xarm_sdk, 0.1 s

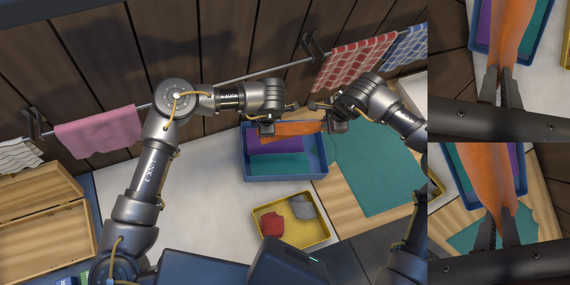R 645 -198 344, 20 5 -98, 95 23 21, 10. L 594 0 345, 23 -7 -97, -95 -23 -21, 8. Camera 82 76 1284, 41 8 -91, 19 -98 0
right.set_servo_cartesian([645.4, -198.3, 344.2, 168.0, 0.0, 103.7])
right.set_gripper_position(74)
left.set_servo_cartesian([594.2, 0.1, 344.7, -167.9, -7.1, -77.8])
left.set_gripper_position(59)

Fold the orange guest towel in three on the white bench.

right.set_servo_cartesian([645.8, -198.3, 353.0, 168.0, 0.0, 103.7])
right.set_gripper_position(45)
left.set_servo_cartesian([594.4, -0.2, 353.4, -167.9, -7.1, -77.8])
left.set_gripper_position(39)
